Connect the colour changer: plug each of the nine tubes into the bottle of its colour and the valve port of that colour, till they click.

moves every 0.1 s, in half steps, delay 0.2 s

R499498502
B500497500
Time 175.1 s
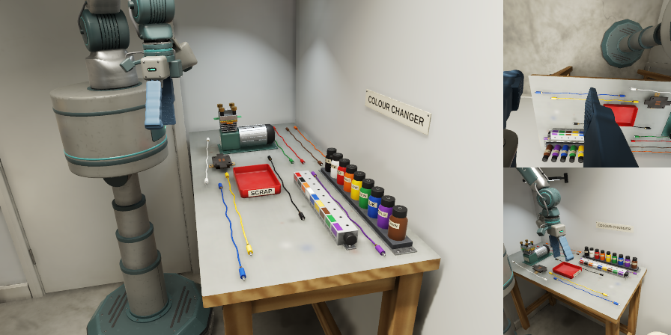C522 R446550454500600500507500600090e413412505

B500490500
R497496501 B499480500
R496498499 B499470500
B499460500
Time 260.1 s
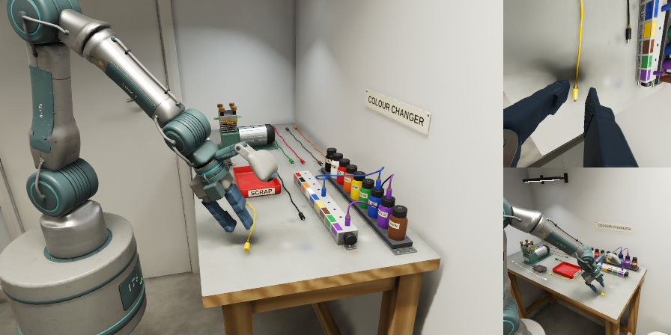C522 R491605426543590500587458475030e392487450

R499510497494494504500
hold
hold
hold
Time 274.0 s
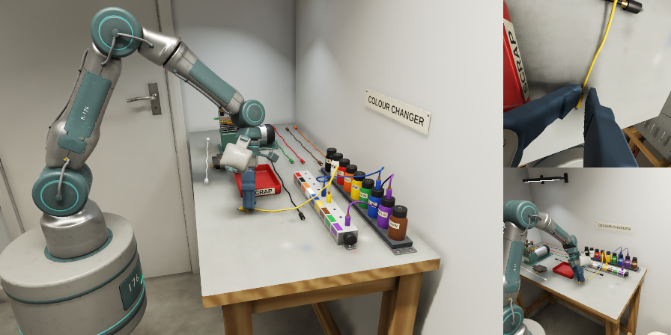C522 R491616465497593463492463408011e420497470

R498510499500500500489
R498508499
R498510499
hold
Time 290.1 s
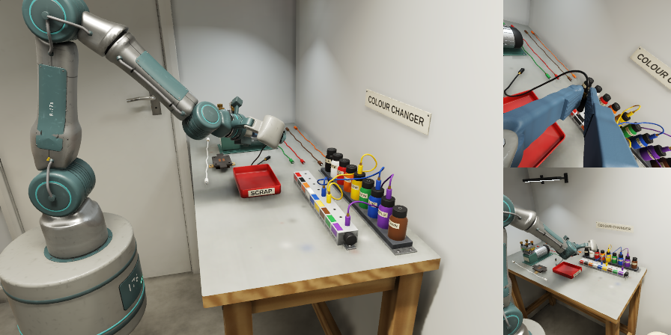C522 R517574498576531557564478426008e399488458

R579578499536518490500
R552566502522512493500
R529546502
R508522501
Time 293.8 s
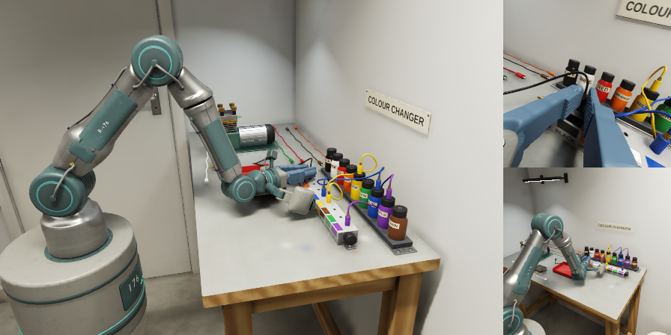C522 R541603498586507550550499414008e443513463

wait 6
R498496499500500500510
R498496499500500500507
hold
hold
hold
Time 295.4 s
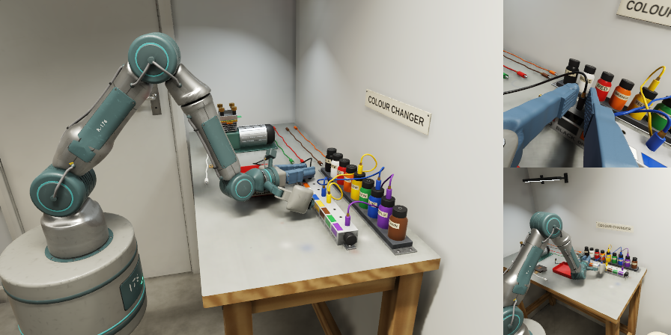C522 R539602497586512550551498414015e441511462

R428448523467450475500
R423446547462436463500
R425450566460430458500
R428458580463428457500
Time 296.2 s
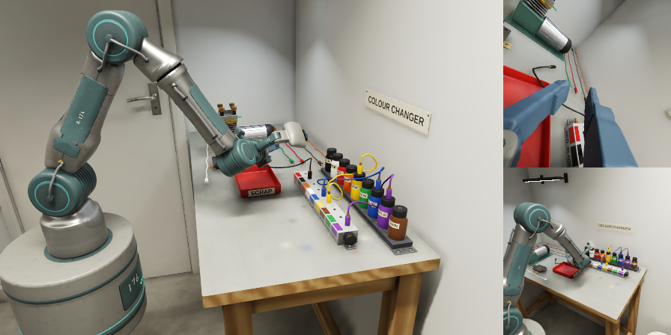C522 R512585515537521590578441481030e425499456

R467508592470424453500
R474516590473426452500
R481526587473428452500
R488532581473428452500
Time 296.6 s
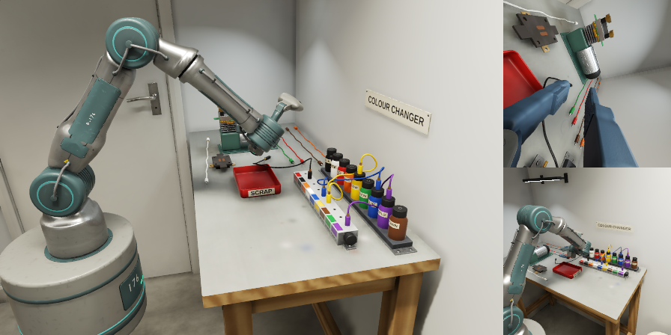C522 R504586534496537593550420534030e431503463

R494538575471428451500
R501544568471430451500
R505548562469430450500
R509552550468432452500
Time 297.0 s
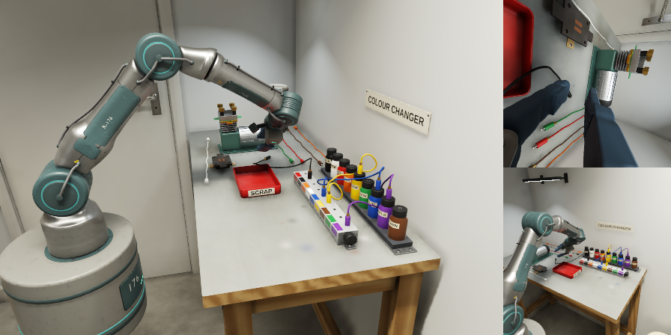C522 R503593551469562572495423564030e440512476

R510550538465434455500
R508546524466442460500
R503534514474460471500
R500520506486478484500
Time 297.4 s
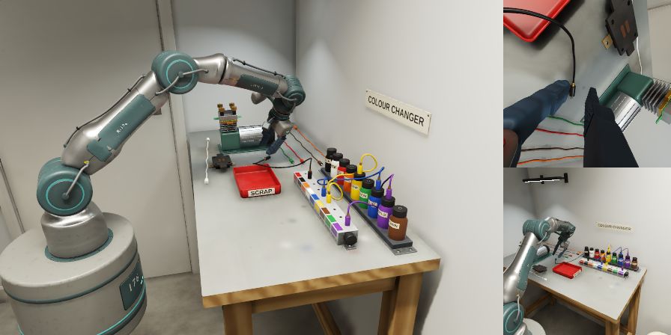C522 R506604561466587537441450564030e445524492

R500508500496490494500
hold
hold
hold
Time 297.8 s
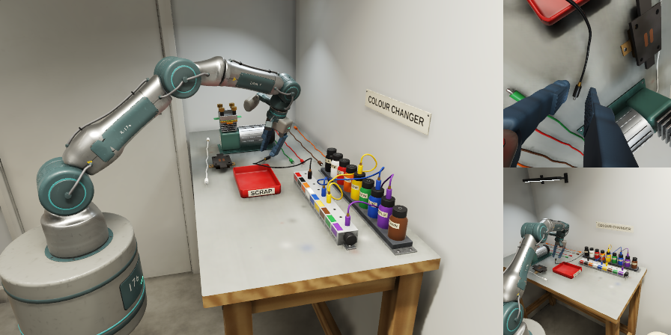C522 R506609562471593523427463557030e445528500

hold
hold
R497498497
hold
R497496497
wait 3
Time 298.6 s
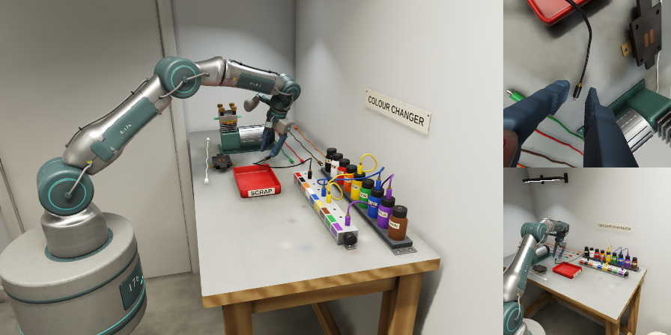C522 R506609562471593524428462558030e445528499

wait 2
R496510494500504500481
R494524494500508500500
R492532497500508500500
R492528504
R493522502
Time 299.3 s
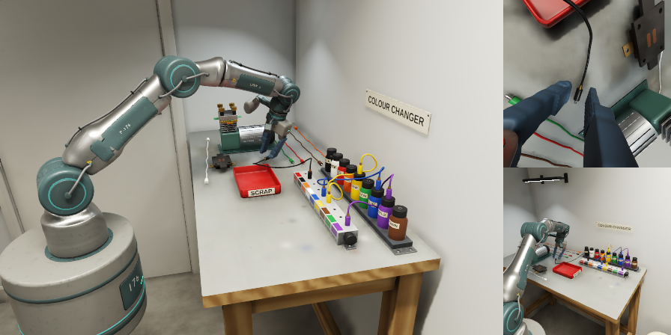C522 R505612562471593525430462560011e445528499

R496516501
R499512497
R499510497501500498489
R499508497
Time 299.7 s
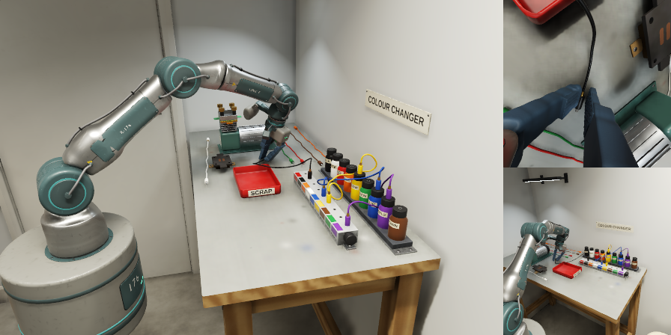C522 R505617562472593525430462561011e445528500

R496508499
R496510499
hold
hold
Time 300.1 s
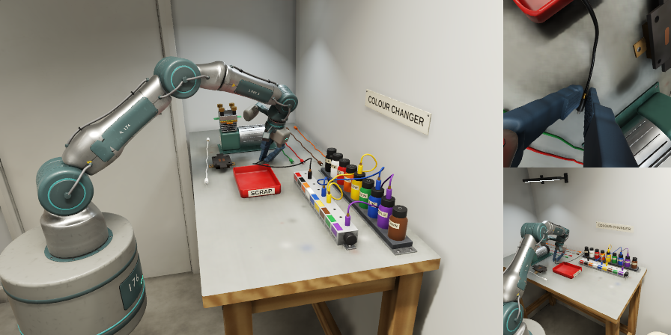C522 R505618562472593525430463561008e445529500

R499482496
R502450490498498499500
R506408479493492495500
R510388465486484491500
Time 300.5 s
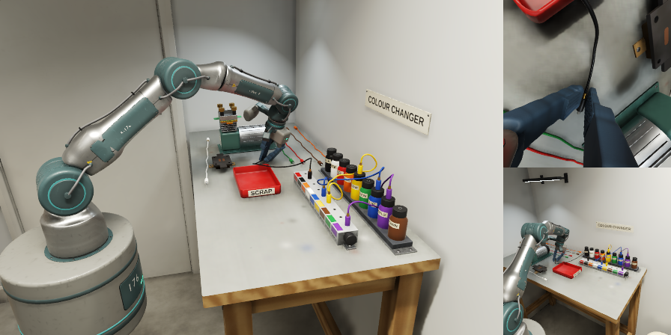C522 R505617562472593525430462561008e445529500

R518386456472468483500
R523392449458452476500
R527392444449444471500
R530384436448444468500
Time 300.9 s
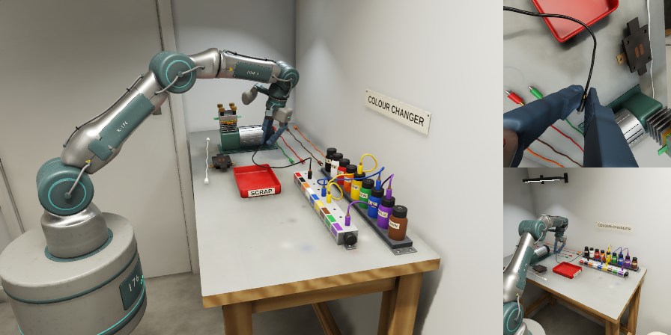C522 R508597556476596513421473555008e442525499

R535380432450446469500
R542380430451446471500
R555386431451448471500
R568390431451450471500
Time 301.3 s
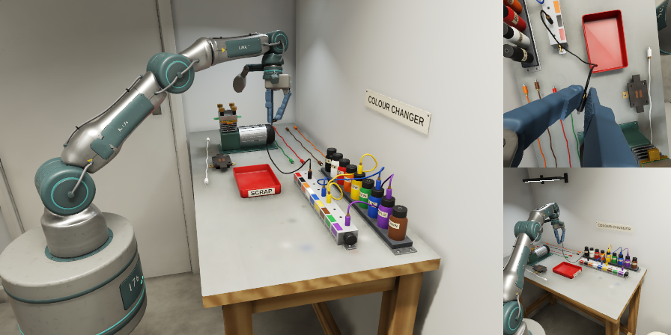C522 R514574544500596474403506523008e439526505

R586402433453450470500
R603420439453448470500
R620450446451448470500
R629476455451448470500
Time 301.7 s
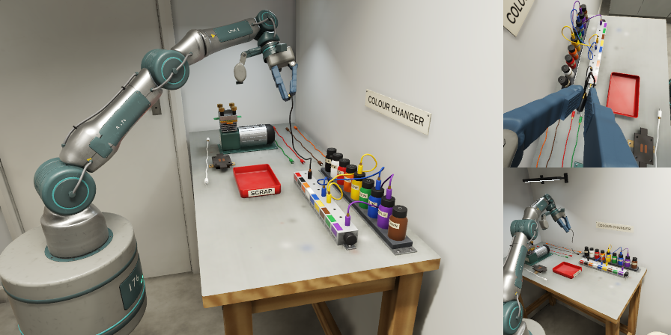C522 R528552530531581450405526483008e435523506

R617512466453448470500
R590542475455448471500
R545568487455448471500
R513582498455448473500
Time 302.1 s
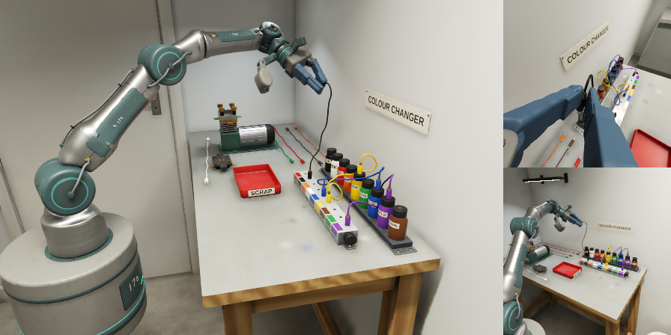C522 R555548520568549445428529437008e433517499

R496584505456448475500
R496580505460452477500
R501576504463456478500
R506572506466462481500
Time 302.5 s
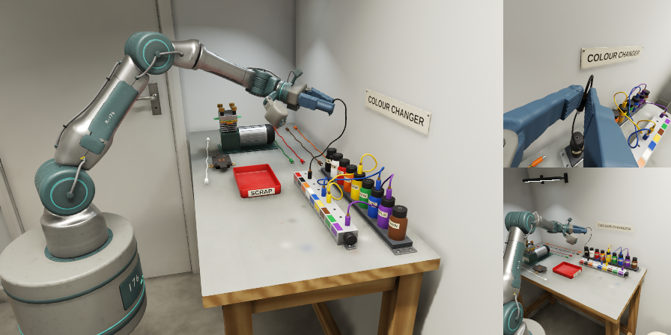C522 R559562519589521460456517412008e429511496

R509562505479474488500
R508550501
R503526499498498499500
hold
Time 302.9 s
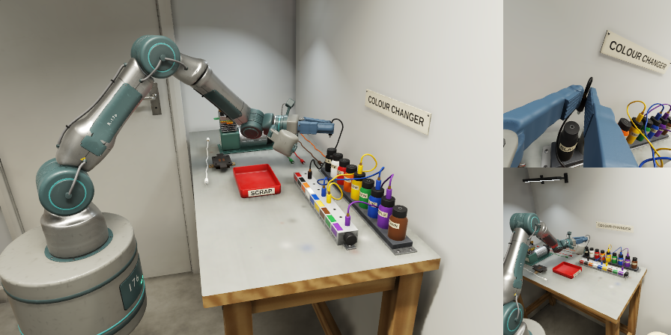C522 R560578521598503482482500402008e434514494

hold
R499496497
R499498497
hold
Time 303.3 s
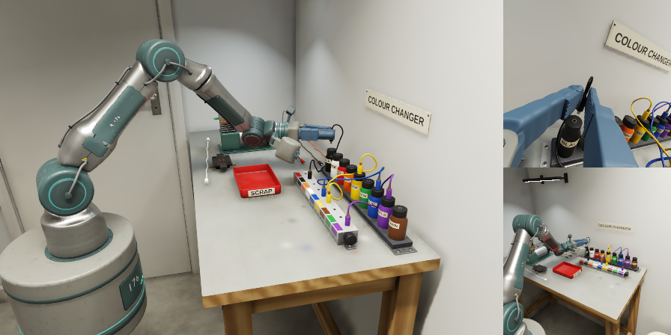C522 R561581521599503483483499401008e436516495

hold
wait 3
R500508500
R504518501
R502518501
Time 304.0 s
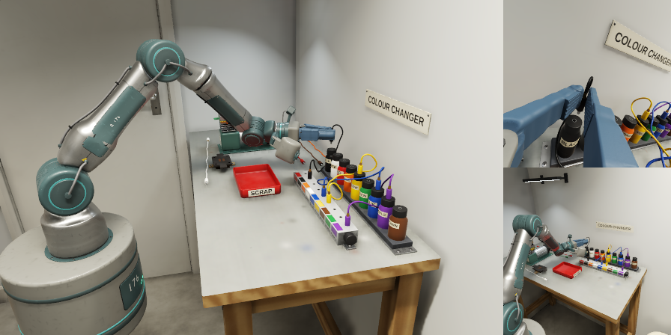C522 R561582521599503483483499401008e436517495

R500510500501500498500
R496506499
R498510499
R498510499
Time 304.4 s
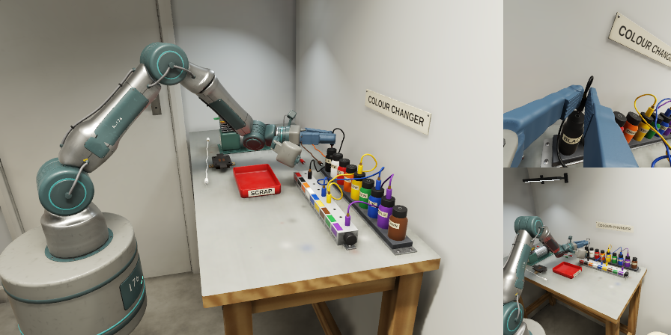C522 R562585521599502483483499401008e438519496

R499512497
R499516497
R499520497
hold
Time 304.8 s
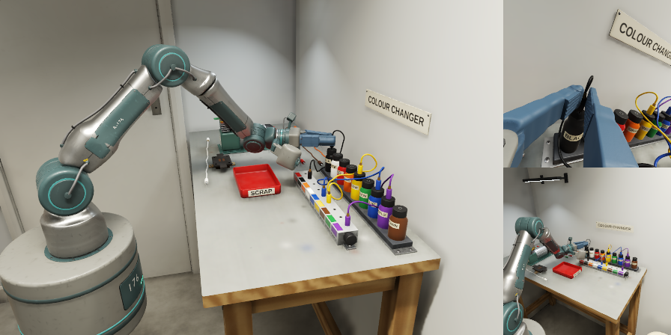C522 R562587521599501483483500401008e439520497

hold
hold
R498524499
R498532499
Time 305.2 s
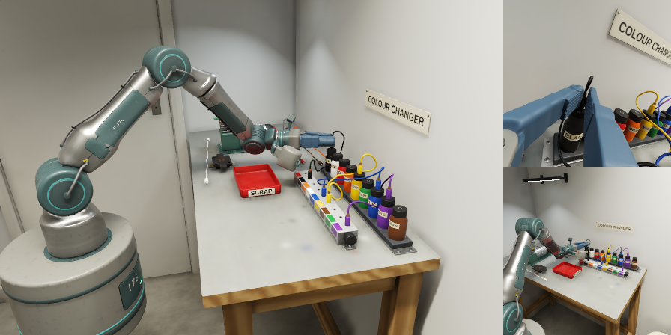C522 R562587521599500483483500401008e440521497

R498538499
R501542498
R501538498
R501534498
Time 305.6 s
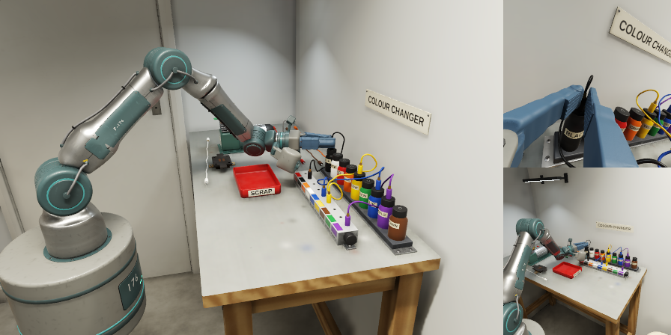C522 R562589521599499483483500401008e440522498

R501518498
R501502498
R499494497
R498490499
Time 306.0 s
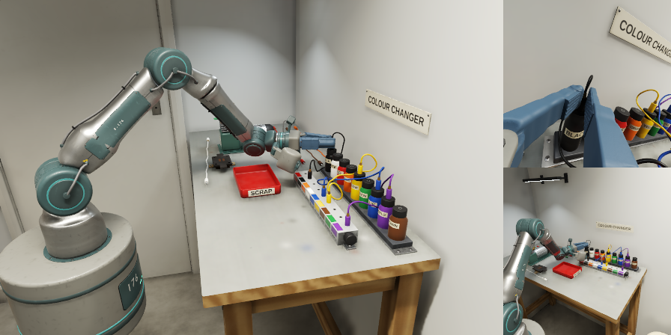C522 R562589521599500483483500401008e440522498

hold
hold
R495494496
hold
hold
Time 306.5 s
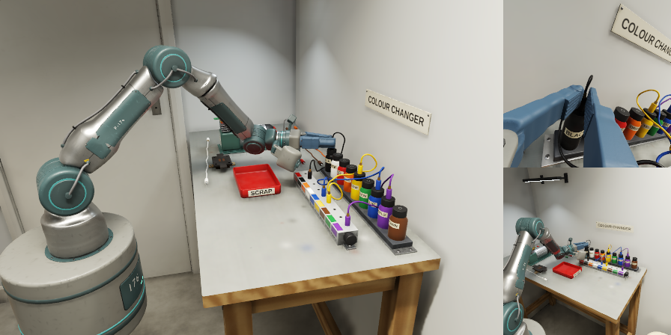C522 R562589521599502483483499401008e439521497

hold
R496494499500500500510
R496494499500500500507
hold
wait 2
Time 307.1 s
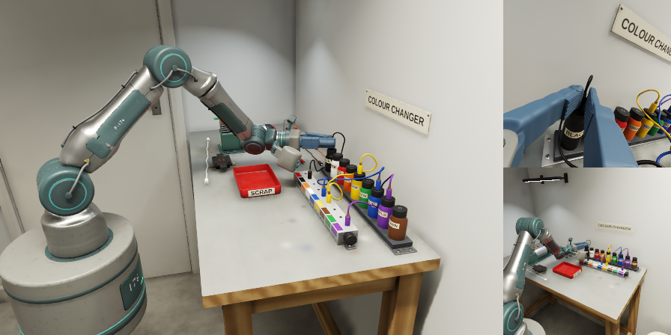C522 R562588521599502483483499401018e439520497

hold
hold
hold
R472492501503500516500
R441486504505500534500
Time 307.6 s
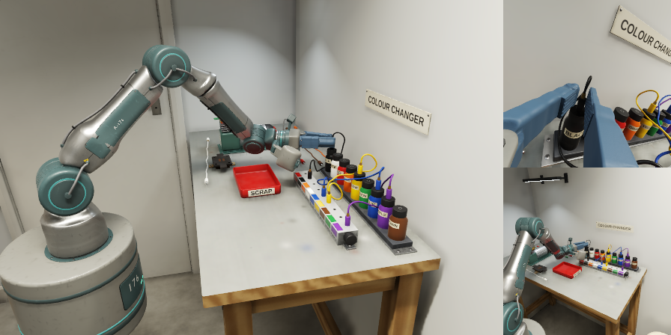C522 R562588521599502483483499401015e439520497

R403470509507500545500
R384470513511502553500
R383466517516504549500
R396464516528510540515
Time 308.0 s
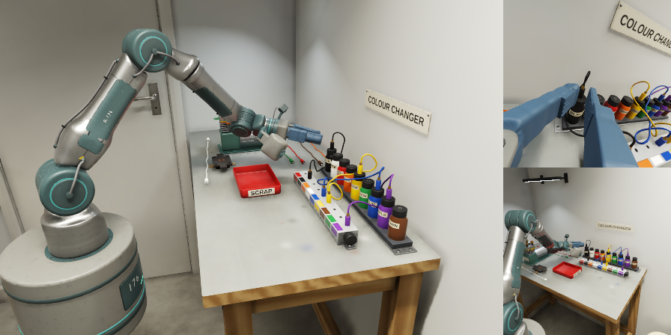C522 R548585523595526484483499401015e428510493

R429472513551524523500
R461478509572542507500
R479486510583552500500
R483486511584554498500
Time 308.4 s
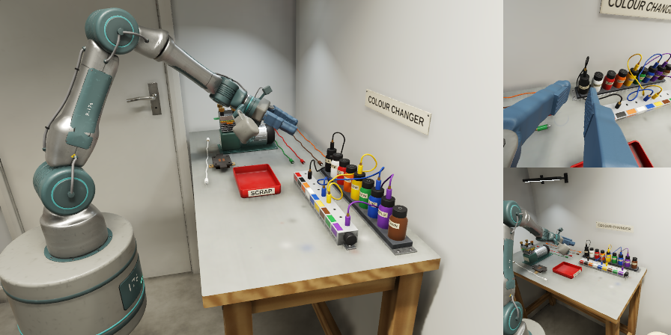C522 R530579526585550485471521407030e411497486

R484486515584556497500
R485492518582556498500
R487498523581556500500
R491502524579558499500
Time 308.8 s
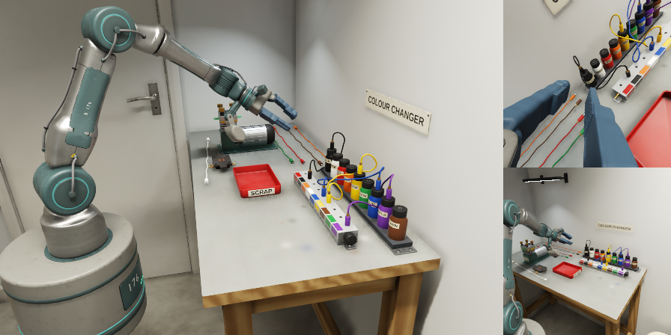C522 R527577529580557484443567453030e409496486

R492506527578560501500
R494512530578562503500
R495516530575564504500
R497522533573564503500
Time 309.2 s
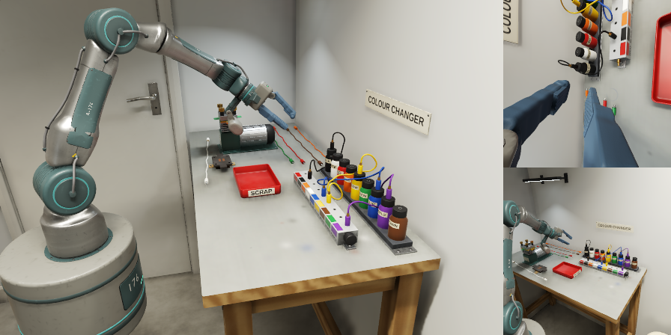C522 R525578535574566487438575522030e410497487

R498526533573566505500
R500530534572568507500
R503534533569570510500
R504540531566572511500
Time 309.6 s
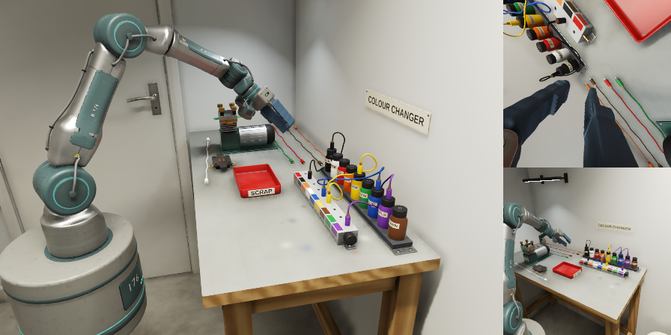C522 R526584543565575491467539586030e415501492

R502542529564574511500
R503542527562576512500
R504540525559576513500
R504542523558578515500
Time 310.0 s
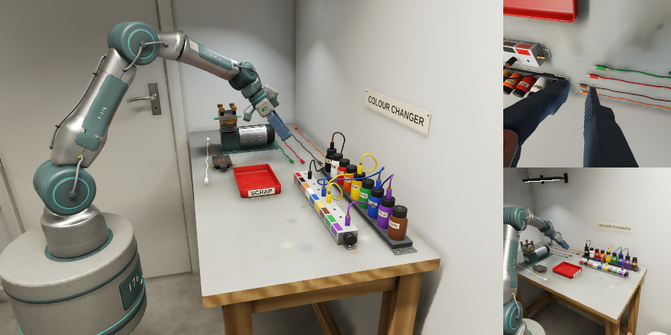C522 R527592549556582495510499599030e420505495

R505542521556580516500
R504540518553580517500
R503536514549578518500
R503530510544572518500
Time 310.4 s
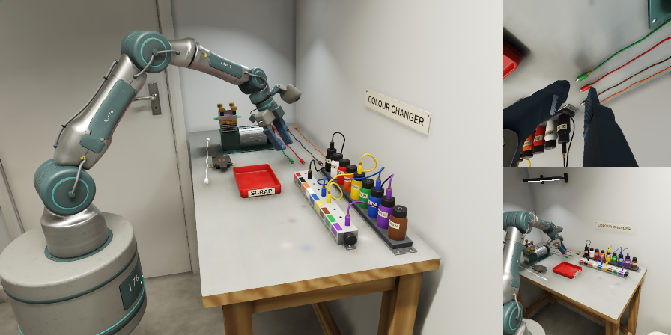C522 R528601554546589501563467570030e426511498

R504522506531554513500
R504516501519534507500
R500508500509516503500
hold
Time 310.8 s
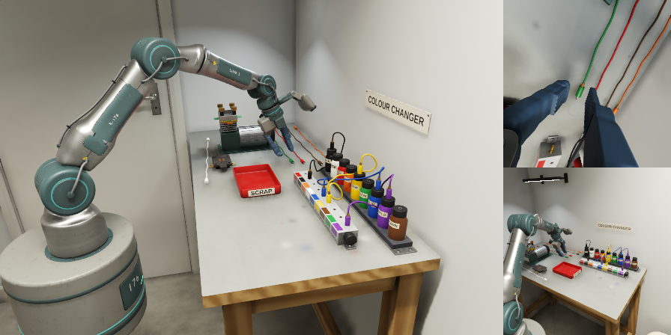C522 R529608556537592507589462524030e432515499

hold
hold
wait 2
R506510500500502500481
R513522500500506500500
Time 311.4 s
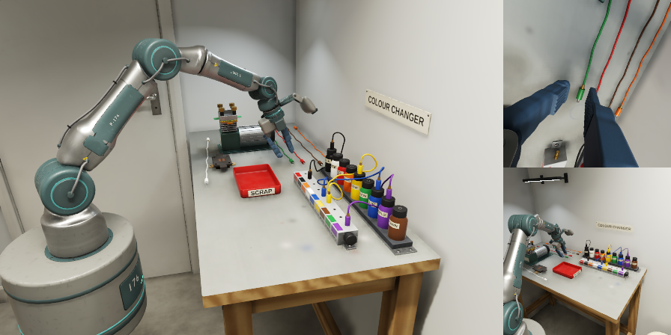C522 R530609556537593508591462519030e433516499

R515532501500506500500
R510526502
R504522499
R501514498
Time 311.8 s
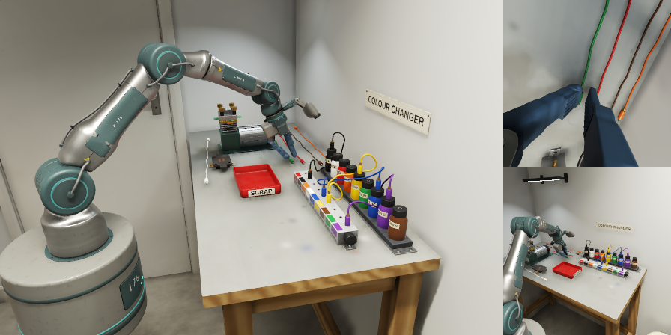C522 R532614557537593507591463517011e435519501

R497512497
R496512499500500500489
R499514497
R500508500
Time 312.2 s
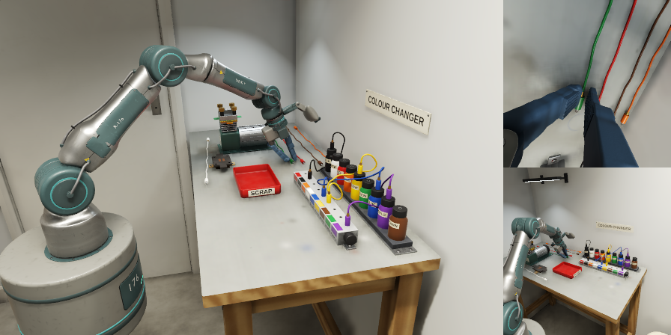C522 R532617557537593507591462517011e436521502

R500510500
hold
hold
R501482498
R500450494503502499500
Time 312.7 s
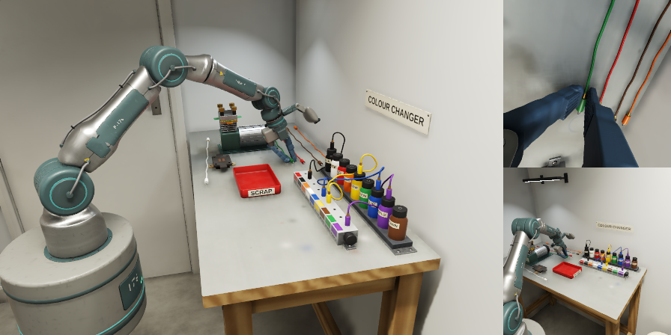C522 R532618557537593507591462517008e436521502

R500402487522512493500
R498370482542522485500
R501358475549526482500
R503362474549528482500
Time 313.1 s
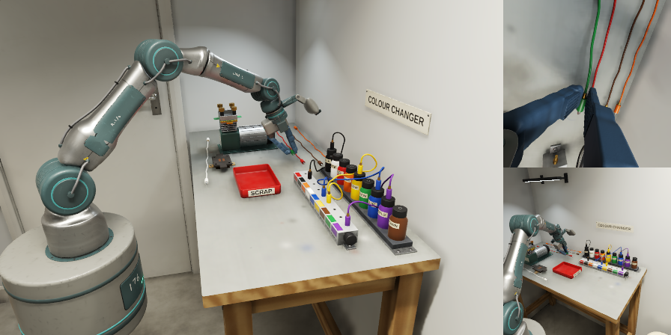C522 R533605556541590513590458508008e433516499

R505366470545526480500
R502368460542526479500
R496376441535524479500
R491386424531522479500
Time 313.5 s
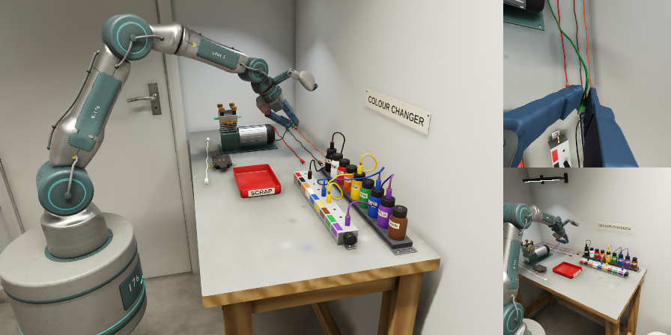C522 R534577550557575533582448475008e420501485

R485400407526522482500
R478414396521522482500
R473428386518522481500
R473438382515522482500
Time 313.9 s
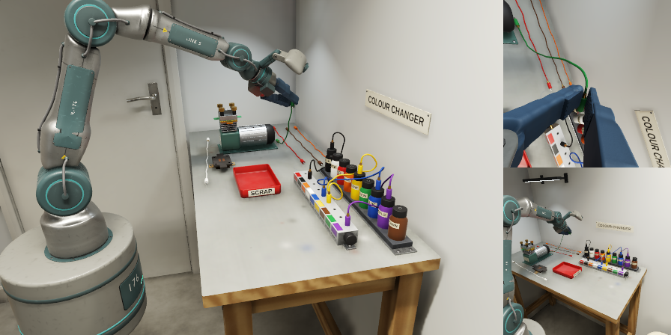C522 R531555534573558537568446451008e404491472

R472450383514522484500
R473458388513522488500
R477470404509518488500
R484478428505514491500
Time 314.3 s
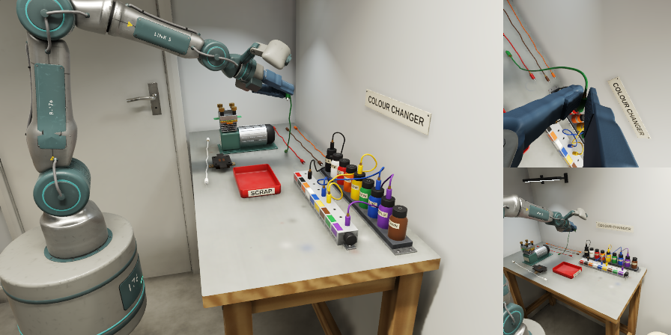C522 R525544511584544531553445435008e387486461

R490486445505512493500
R490488452504510495500
R487488453504510495500
R484484445505512493500
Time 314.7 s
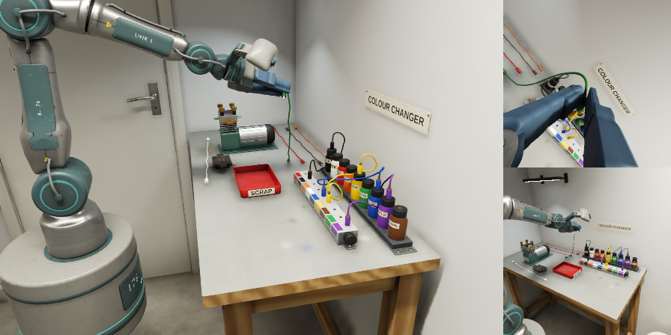C522 R522539497589538524543446428008e378485457

R477480417506518489500
R469474387509524486500
R463474367510528484500
R465476362511530483500
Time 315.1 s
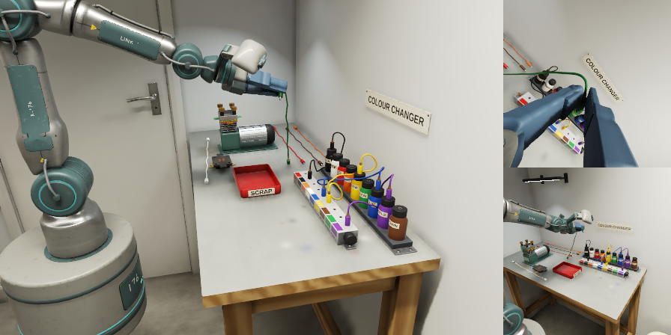C522 R518536483594531517532446422008e371485456

R466480360511532483500
R468484361511534483500
R468488359512536483500
R473494358514536484500
